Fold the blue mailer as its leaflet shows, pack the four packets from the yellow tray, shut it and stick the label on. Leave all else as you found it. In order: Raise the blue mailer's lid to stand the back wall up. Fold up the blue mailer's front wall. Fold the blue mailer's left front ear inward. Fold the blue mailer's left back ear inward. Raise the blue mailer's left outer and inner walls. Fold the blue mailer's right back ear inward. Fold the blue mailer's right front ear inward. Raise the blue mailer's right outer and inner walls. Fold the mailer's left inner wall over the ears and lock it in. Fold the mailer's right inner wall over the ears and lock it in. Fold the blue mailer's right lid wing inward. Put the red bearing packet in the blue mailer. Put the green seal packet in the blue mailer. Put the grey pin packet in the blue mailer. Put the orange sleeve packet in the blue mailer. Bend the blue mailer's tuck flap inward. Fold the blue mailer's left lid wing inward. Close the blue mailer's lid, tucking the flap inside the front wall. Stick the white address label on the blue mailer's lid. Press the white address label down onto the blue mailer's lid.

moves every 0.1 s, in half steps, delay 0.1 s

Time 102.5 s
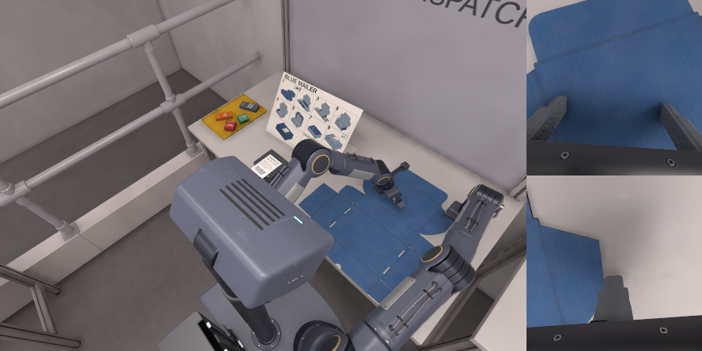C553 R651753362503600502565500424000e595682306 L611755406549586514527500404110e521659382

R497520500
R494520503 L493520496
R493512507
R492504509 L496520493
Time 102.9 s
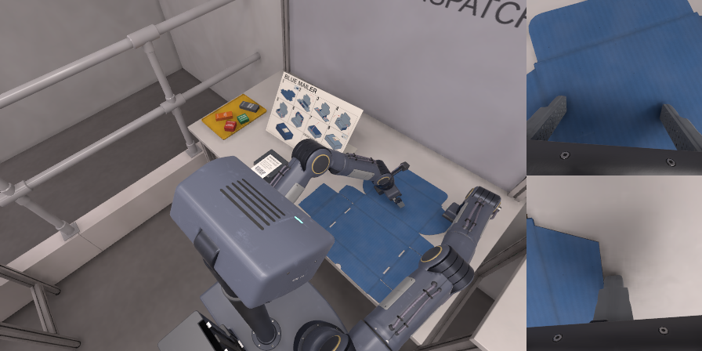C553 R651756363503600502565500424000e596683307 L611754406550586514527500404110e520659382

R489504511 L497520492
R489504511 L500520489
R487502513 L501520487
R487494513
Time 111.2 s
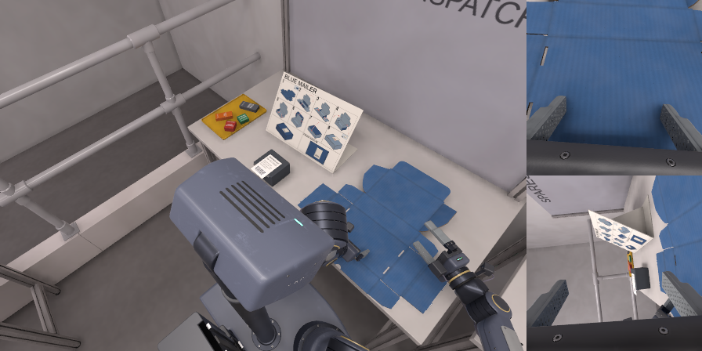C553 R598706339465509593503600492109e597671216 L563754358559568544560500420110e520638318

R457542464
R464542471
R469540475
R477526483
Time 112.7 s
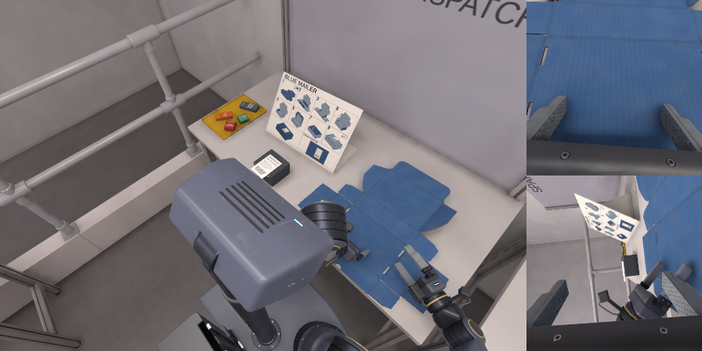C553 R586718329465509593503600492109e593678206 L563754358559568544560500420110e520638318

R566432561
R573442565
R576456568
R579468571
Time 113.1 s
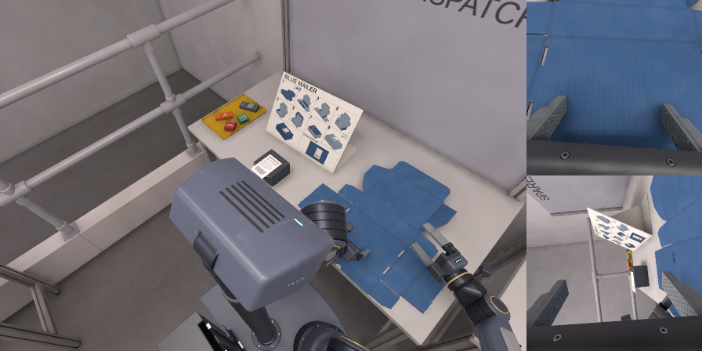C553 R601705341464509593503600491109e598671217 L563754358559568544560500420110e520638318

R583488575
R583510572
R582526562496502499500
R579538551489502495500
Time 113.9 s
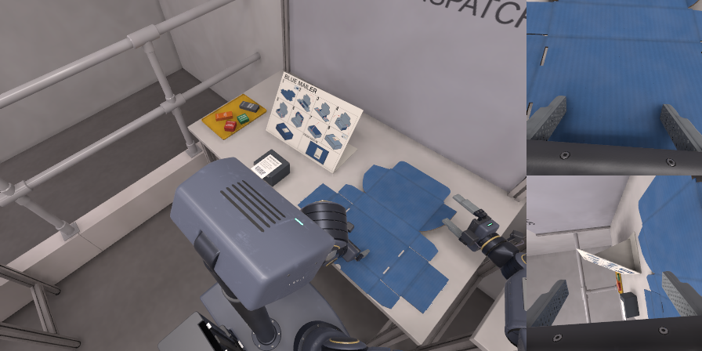C553 R634712364465520591507598482109e610677248 L563754358559568544560500420110e519638317

R500500500499502499500
hold
R503502500
R527526501494500497500
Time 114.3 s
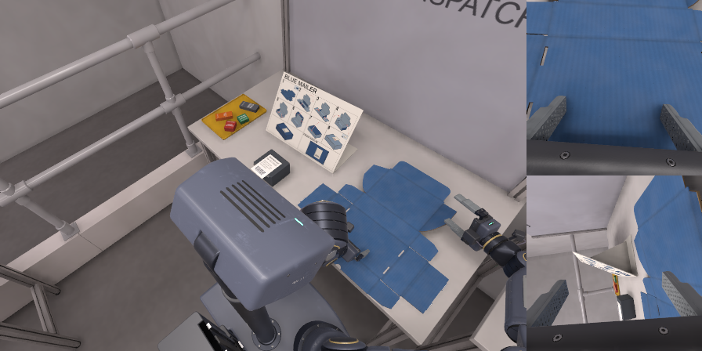C553 R634713364465521591507598481109e611678251 L563754358559568544560500420110e519638317

R551552502487500496500
R554568508484500493500
R545572513486500495500
R526574522489500495500
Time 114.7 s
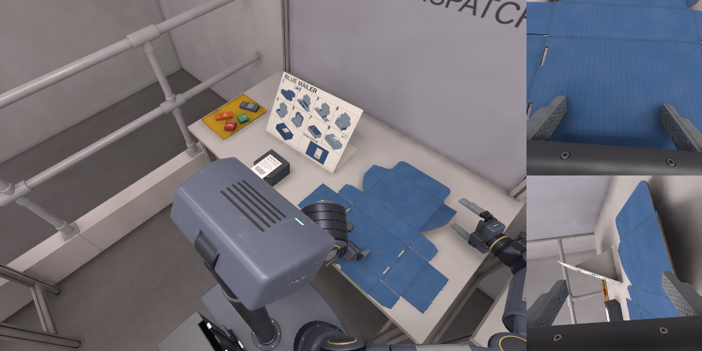C553 R643722365466528590510596474109e612682257 L563754358559568544560500420110e519638318

R508574530490500496500
R489560537
R479542538
R469522540
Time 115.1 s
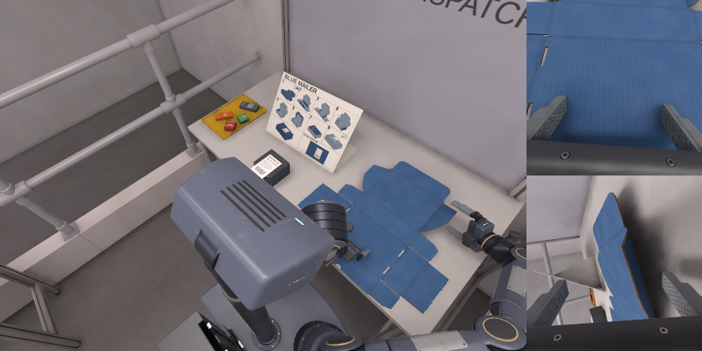C553 R646737370466534588512594468109e613691267 L563754358559568544560500420110e519638317

R464508540
R460502544503500500500
R464502540504500501500
R475500526
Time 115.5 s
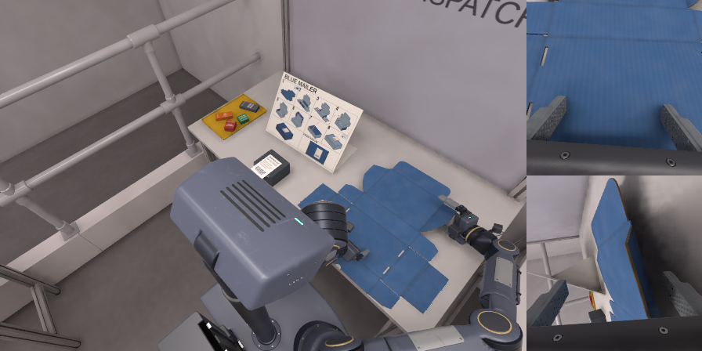C553 R638740380466533588512594469109e612692271 L563754358559568544560500420110e519638317

hold
hold
hold
R494458492511500505500
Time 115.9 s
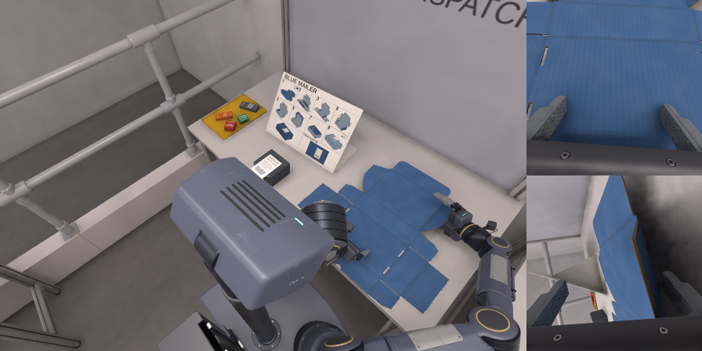C553 R636740382466532588512595470109e612693272 L563754358559568544560500420110e519638317

R488418480523500508500
R481396468527500510500
R471404461526500508500e505488424
R463410452526500511500e500490414
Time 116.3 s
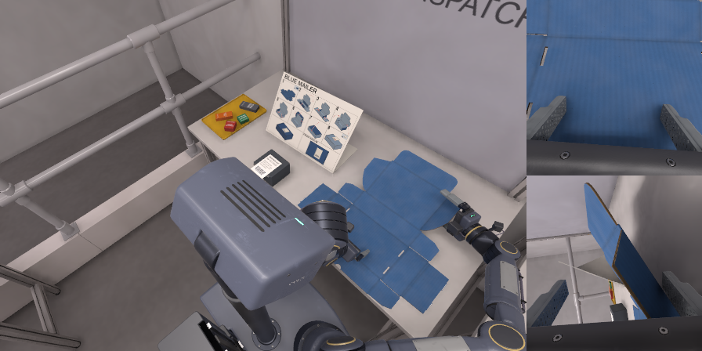C553 R634725377465518592506598484110e613690264 L563754358559568544560500420110e519638317

R455420445526500511500
R448430441523498508500
R441438437520498508500
R435450437516498507500
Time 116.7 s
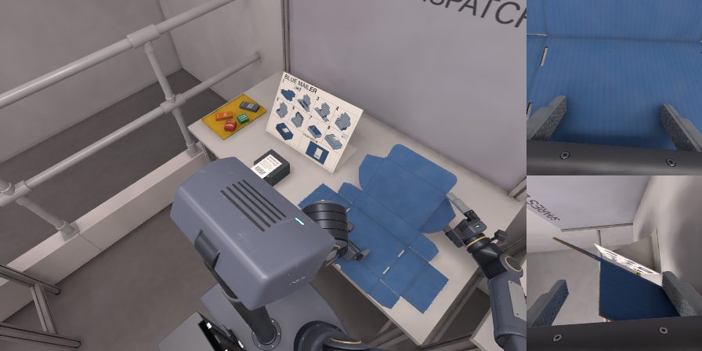C553 R625709366465500593500600501110e612688246 L563754358559568544560500420110e520638318

R431460436513500507500
R427474435
R423486433503498500500
R420502436499498499500
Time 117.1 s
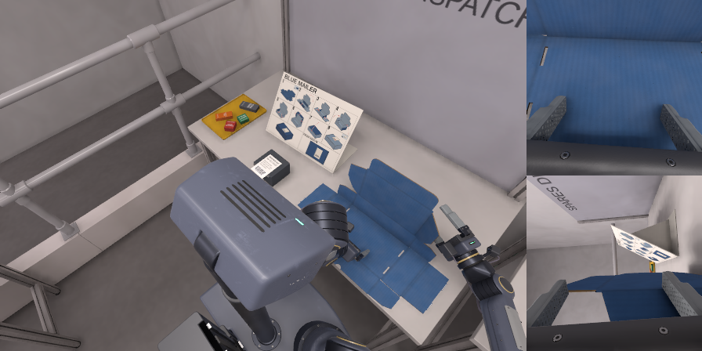C553 R611702353465492593497600508110e608686229 L563754358559568544560500420110e520638318

R424516440496498499500
R426526445493498499500
R433530451493498499500
R444534460493498499500
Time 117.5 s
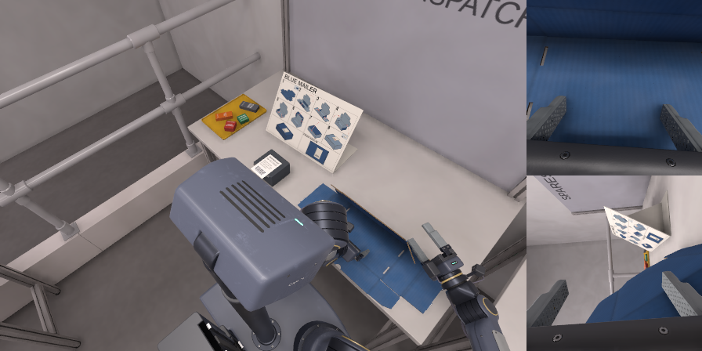C553 R596706340465496594499600504110e601684215 L563754358559568544560500420110e520638318

R457536470493498499500
R461538474493498499500
R464536476494498497500
R476522485
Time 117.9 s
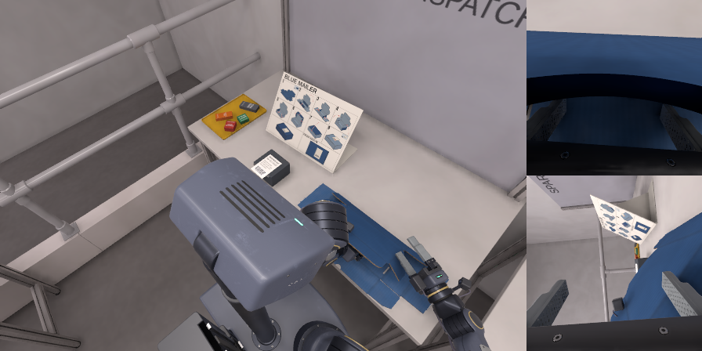C553 R587713334464500593500600500109e597685208 L563754358559568544560500420110e520638318

R489508495497500500500
hold
hold
hold
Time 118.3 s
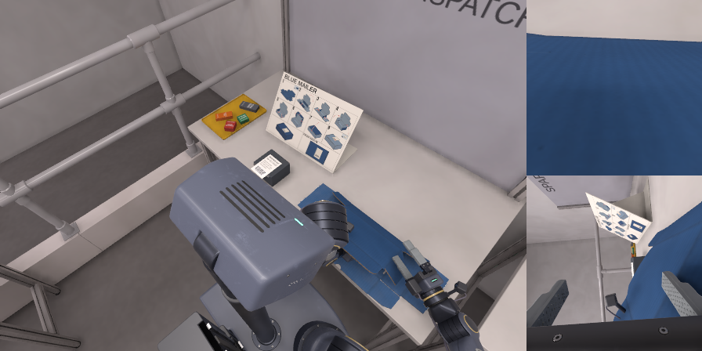C553 R585715332465501594501600499109e595686206 L563754358559568544560500420110e520638318

hold
hold
hold
hold
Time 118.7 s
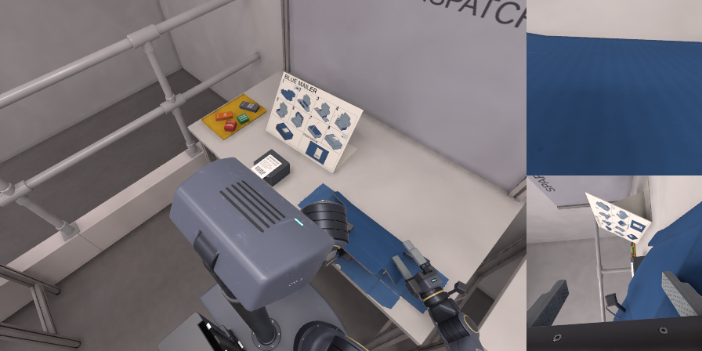C553 R585715332465501594501600499109e595685206 L563754358559568544560500420110e520638318

R500496503
R524474521504498504500
R553448540511498505500
R572442556511500505500
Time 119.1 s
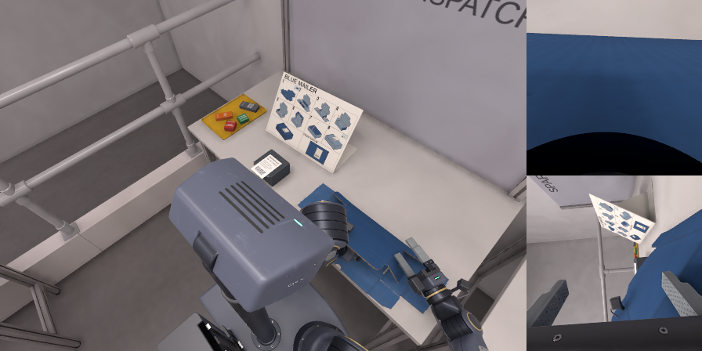C553 R588712335464499593500600501109e596685207 L563754358559568544560500420110e520638318

R576448563510500504500
R579462568506500503500
R582476571
R583494575499502499500
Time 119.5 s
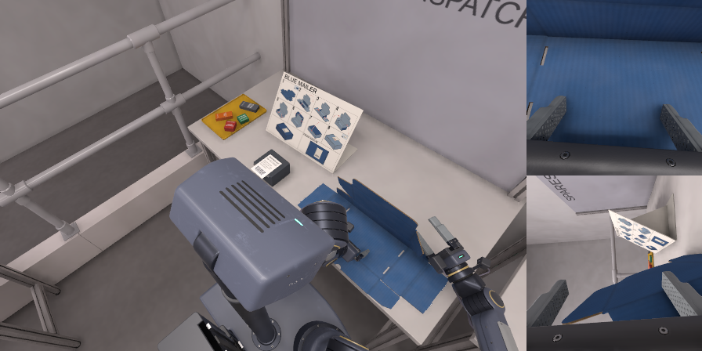C553 R605703348464492593497600507109e604685219 L563754358559568544560500420110e520638318

R579512574494502497500
R577528564487502496500
R579536551482502493500
R580544536476502490500
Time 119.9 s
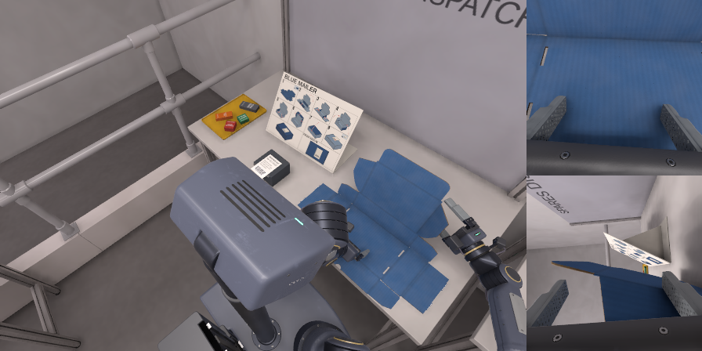C553 R622706361464499593499600501109e610685237 L563754358559568544560500420110e520638318

R575546526474500489500
R548530513482500493500
R517510505
R500500500499502499500
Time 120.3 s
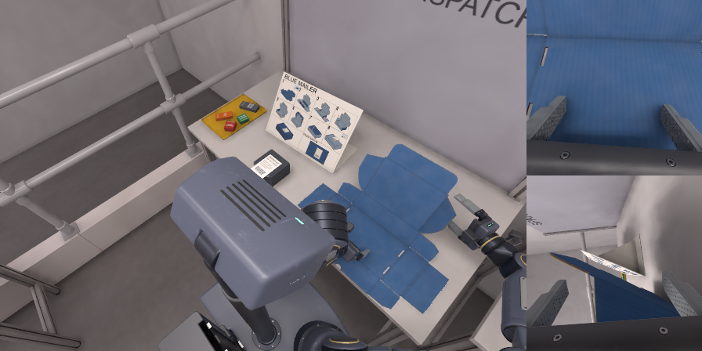C553 R634714366464514592504599487109e612683251 L563754359559568544560500420110e520638317

R497498500
hold
R500498494499500499500 L496512499496500504460
R518498462490500496500 L493492499496504507460
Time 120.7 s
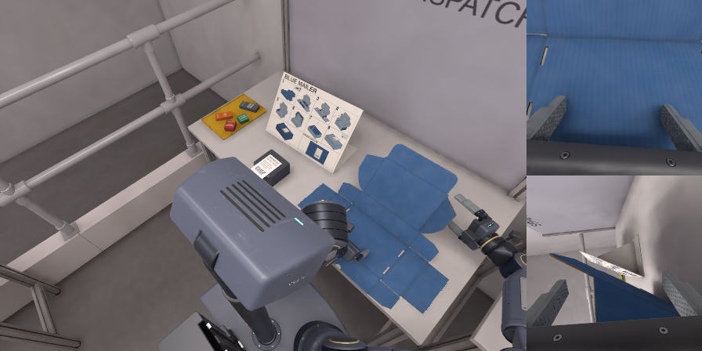C553 R634714366465514592505599487109e612683250 L563754358559568544560500420110e520638318

R533500426479498490500 L490472496497508511460
R519504412470492485500 L483462489496520518500
R487512418466484481500 L473470482495532528460
R455522434463476478500 L467482482495540534460
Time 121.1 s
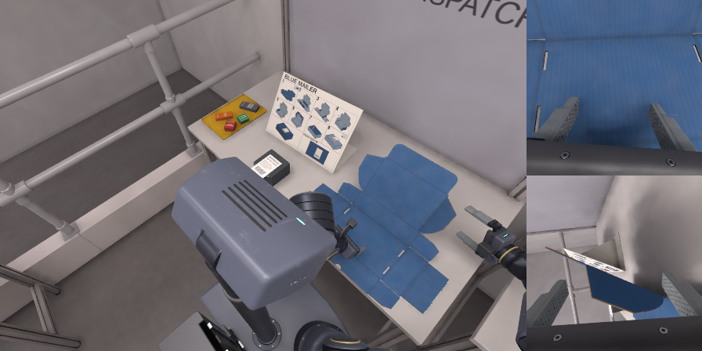C553 R639714351463531588513595472109e609675246 L560749357555575536551504414075e512632320

R436528446460470478500 L469486481496544535460
R426532453457468478500 L469488478498544534460
R423532462456470477500e473442522 L467490476498546531462
R420536479454474478500 L466494475499548530500
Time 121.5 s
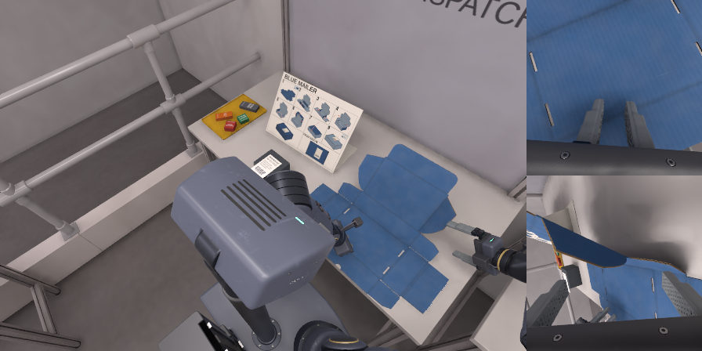C553 R626720340455559567534580452109e604661246 L554746353544588519521511403017e500624328

R418538496453478479500 L464496476500548528500
R420540517453482482500 L466498475503548525500
R417542531450486482500 L466498472502550524500
R414544542450490482500 L466500472502550524500
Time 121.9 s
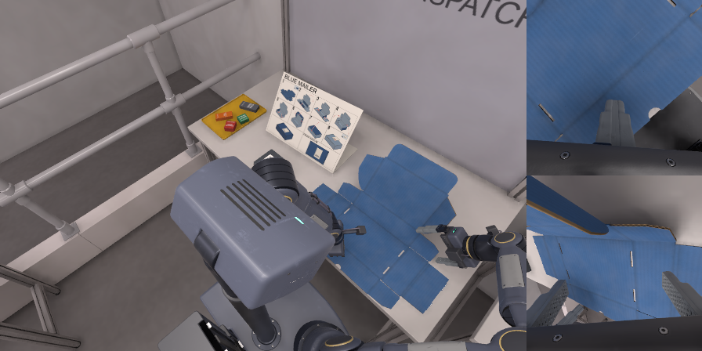C553 R610729341457583536552555435109e598651255 L547746347530595507484513402000e494621334

R414544548450490482500 L466500475502550524500
R414544548452490484500 L467500476502550524500
R416546549452492484500 L467500476502550524500
R423548545455492484500 L467504476503548523500
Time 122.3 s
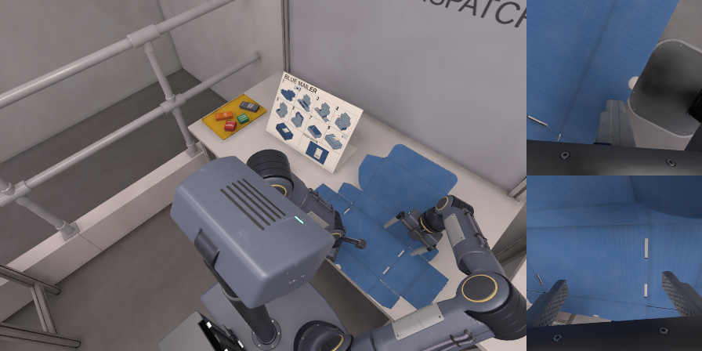C553 R593738350466594501562523425109e593649279 L541746342515599500448508415000e492620339

R433550538460494486500 L471510478502544521500
R458556523477496492500 L480528483502532516500
R480560509490498496500 L489544489502520510500
R496546499 L493536493500508506500
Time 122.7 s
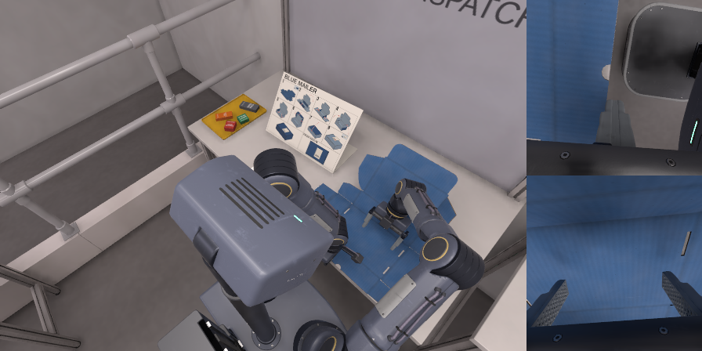C553 R582749357474594478566500424109e586655302 L535750339501600500426501433000e496622340

R496530499 L497514497
R497520500e510516501
R499516499
R499514499
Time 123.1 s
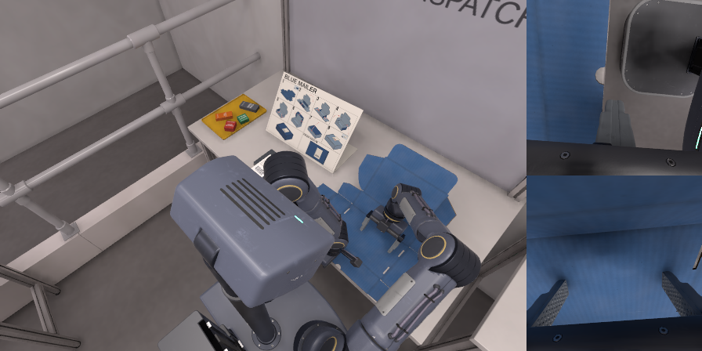C553 R582755357474594477566500425109e587659304 L535753338500600500425500434000e501624340

hold
hold
L500510500
R499514496 L501520501
L504520504
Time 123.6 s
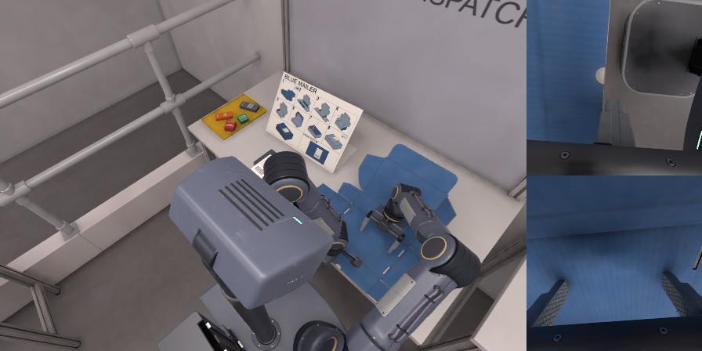C553 R582755357474594478566500425109e587660304 L535753338500600500425500434000e502624340

L507512507
R497512494499500499500 L507504507
R494512492 L506500506
R494512492497500497500 L507494507
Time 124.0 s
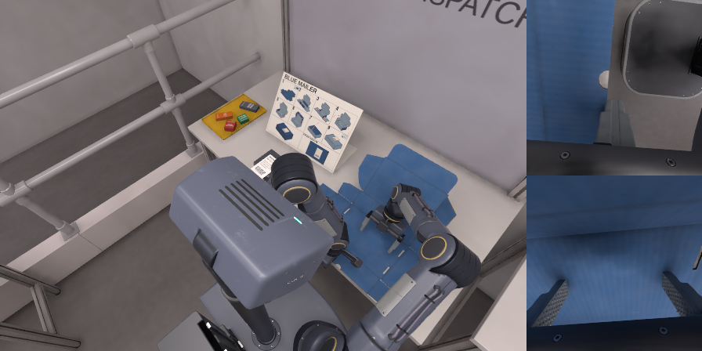C553 R582755357475594478566500425109e587660304 L536757339499600499425499434000e505626341

R493512490496500499500 L509488508
L510478510504500496500
R494514492 L513470510504500493500
L514468508507500490500
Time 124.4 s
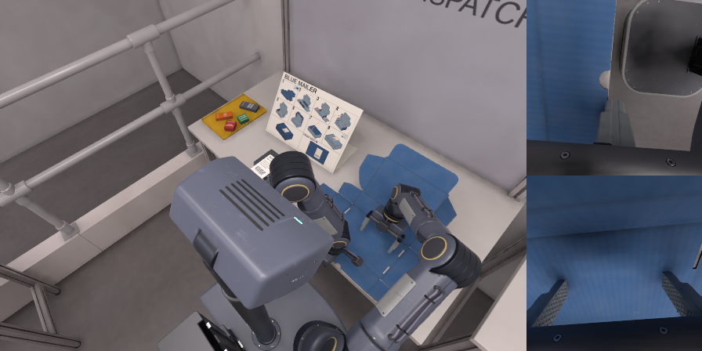C553 R582755357475595479565500424109e587659304 L536756340498600499425498434000e504625342

L516468510510500487500
R494512492496498501500 L519468512511500486500
L521468515511498486500
L524472518511498486500
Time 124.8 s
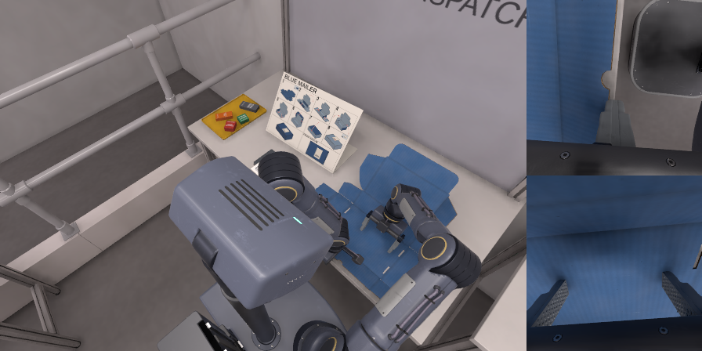C553 R582755357475594479565500424109e587659304 L538749341504600504424506435000e497622339

L529476522511500486500
R494514492 L534486528515500481500
R494514492497498503500 L541494532518500476500
L547498537517500477500
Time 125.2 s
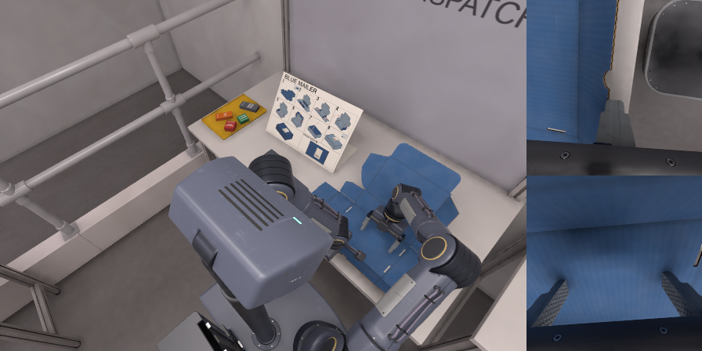C553 R582755358475595479565500424109e587659304 L541745344511599510425515435000e493620335

L543496536513500487500
L542498538
L540508536
L533516529
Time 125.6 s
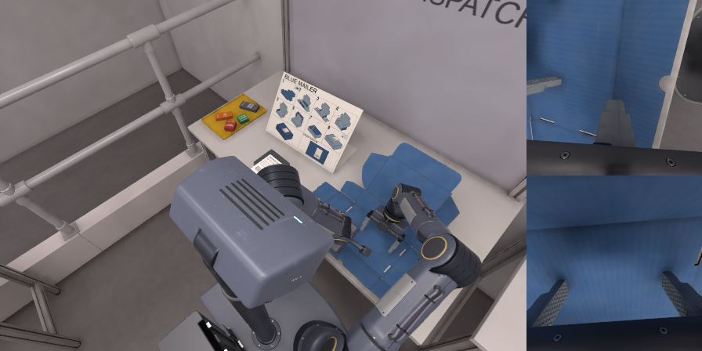C553 R582755358475594478565500424109e587659304 L552744353523595520428530438000e498622331

L524518521
L513512513
hold
hold
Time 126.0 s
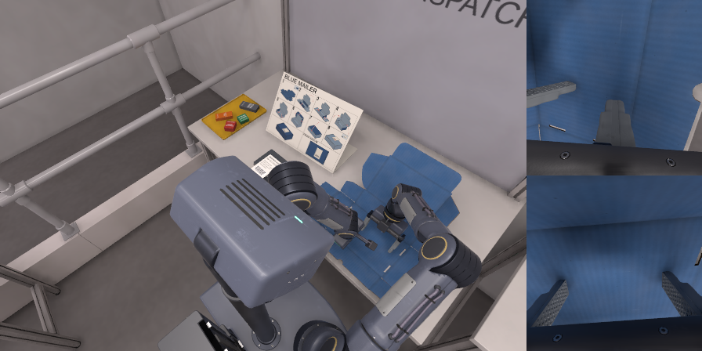C553 R582755358475594478565500424109e587659304 L557748358523595520428530438000e504625334

hold
L499498499
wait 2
L496496496
L484486485
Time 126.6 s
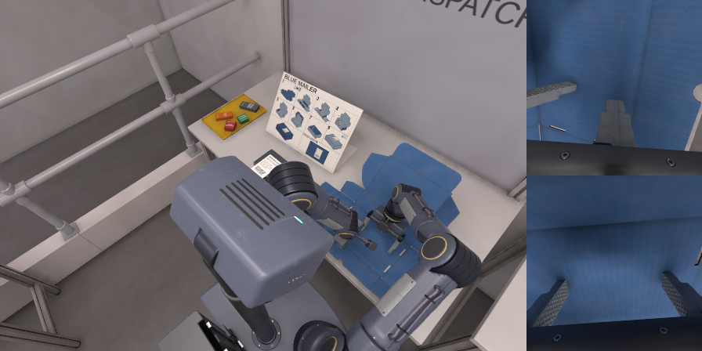C553 R582755358475594478565500424109e587659304 L557748358523595520428531438000e504625334

L468478472
L457482464
L454494461e467488462
L456506460e480494458
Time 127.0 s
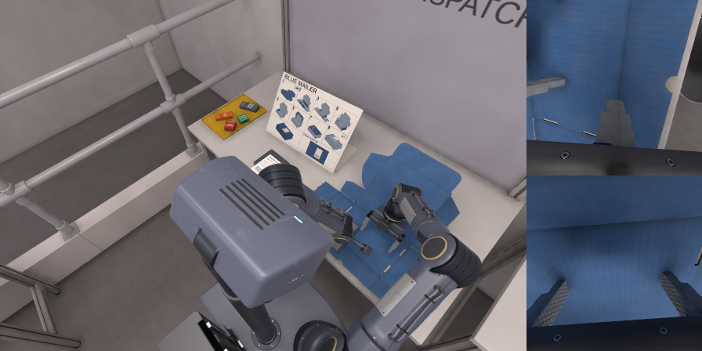C553 R582755358475594478565500424109e587659304 L551744352523595520428531438000e498622331

L458512462
L471508478
L487504490
hold
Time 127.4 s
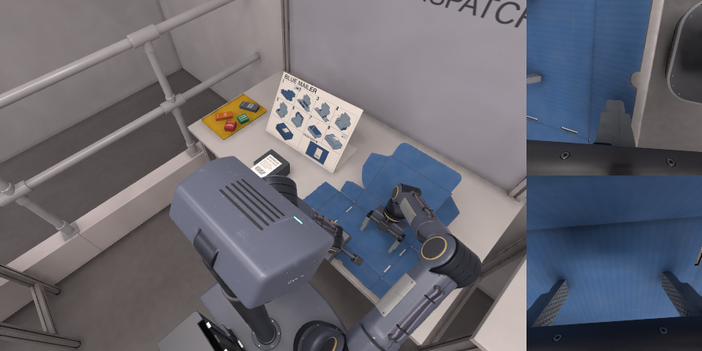C553 R582755358475594478565500424109e587659304 L544746346523595520428531438000e494622324

hold
L470506476496502504500
L446514458493504507500
L454524467
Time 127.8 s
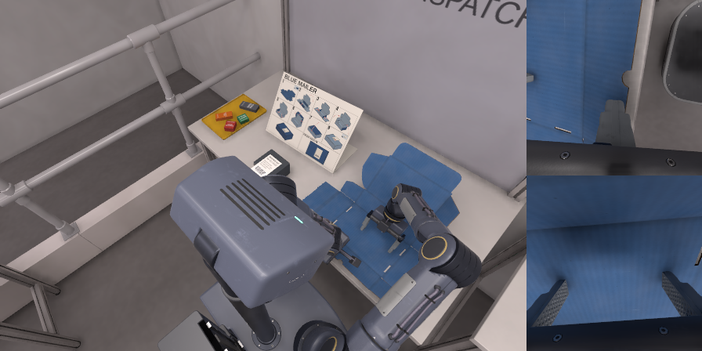C553 R582755358475594478565500424109e587659304 L540747343521596518427528438000e494621324

L483532489
L501536501499500501500
L506534506
L510522510
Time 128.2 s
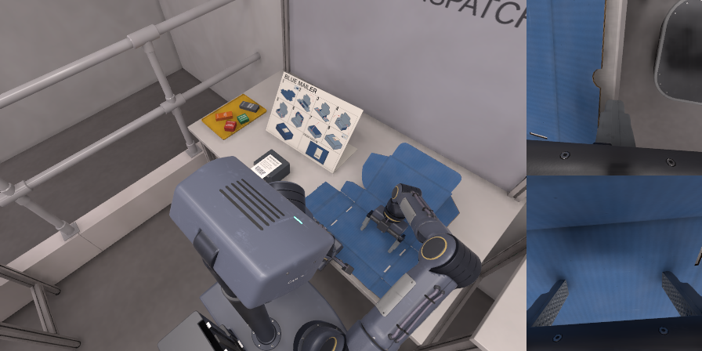C553 R582755358475594478565500424109e587659304 L537754341520597517426526438000e498623321

L514504511
L516482512
L516466512
L521458518
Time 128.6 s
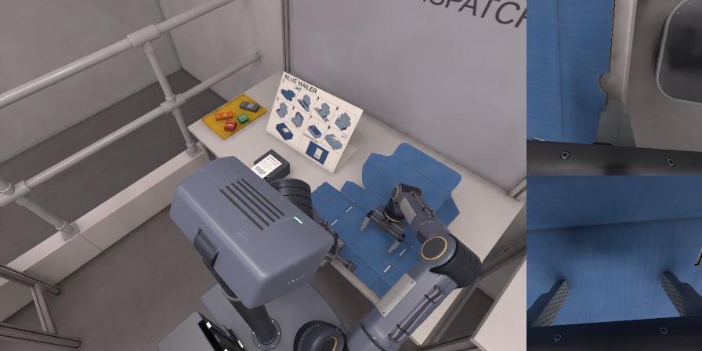C553 R582755358475594478565500424109e587659304 L539754343520597516426525438000e501625323

L527458524
L534464531501500496500
L543472536503500494500
L549484542507500493500
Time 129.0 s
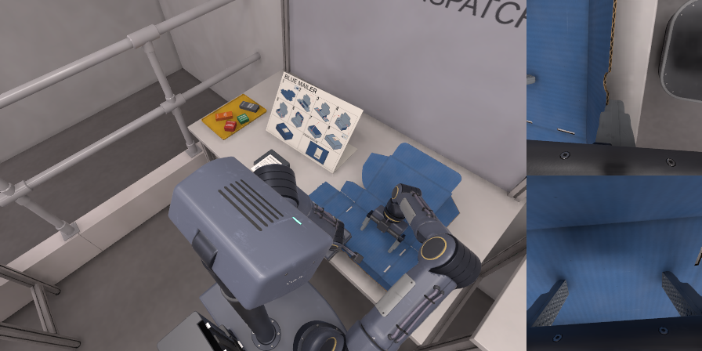C553 R582755358475594479565500424109e587660304 L544745347520597516426526438000e495621330

L552492542507500493500
L549502539
L544510538
L537518531
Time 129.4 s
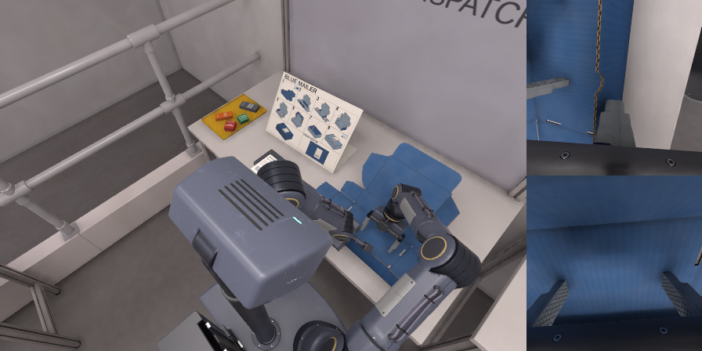C553 R582755358475594478565500424109e587660304 L554744355523595519427530439000e498622333

L527520524
L516514512
hold
hold
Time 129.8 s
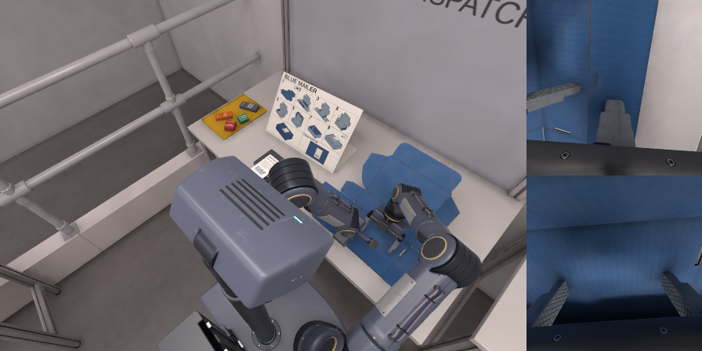C553 R582755358475594478565500424109e587659304 L558748359523595519427530439000e504625337

hold
hold
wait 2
L500498500
L487488487
